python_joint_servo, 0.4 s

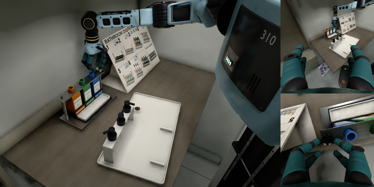R joints 48 57 -48 62 68 -85 -48, 509 -490 1012, 0 0 -100, 69 73 -1, 34, tips 18 -25 131, 19 25 131, -19 25 131, -19 -25 130. L joints -28 33 51 130 -63 91 -150, 326 283 1238, 37 -85 -37, -93 -37 -8, 112, tips 19 66 131, 19 -66 131, -19 -66 131, -19 66 131. Torso joints 882. Base. Camera 374 332 1506, -9 -77 -63, -100 7 5
right.servo_j([0.842, 0.990, -0.837, 1.086, 1.192, -1.479, -0.841])
right.gripper.move(0.034)
right.move_thumb(0.018, -0.025, 0.131)
right.move_index(0.019, 0.025, 0.131)
right.move_middle(-0.019, 0.025, 0.131)
right.move_ring(-0.019, -0.025, 0.130)
left.servo_j([-0.484, 0.574, 0.888, 2.275, -1.101, 1.583, -2.611])
left.gripper.move(0.112)
left.move_thumb(0.019, 0.066, 0.131)
left.move_index(0.019, -0.066, 0.131)
left.move_middle(-0.019, -0.066, 0.131)
left.move_ring(-0.019, 0.066, 0.131)
torso.move(0.882)
base.move(0.000, 0.000, 0.000)

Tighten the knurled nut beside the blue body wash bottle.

right.servo_j([0.850, 0.990, -0.858, 1.102, 1.199, -1.475, -1.141])
right.gripper.move(0.035)
right.move_thumb(0.018, -0.026, 0.131)
right.move_index(0.019, 0.026, 0.131)
right.move_middle(-0.019, 0.025, 0.130)
right.move_ring(-0.019, -0.026, 0.131)
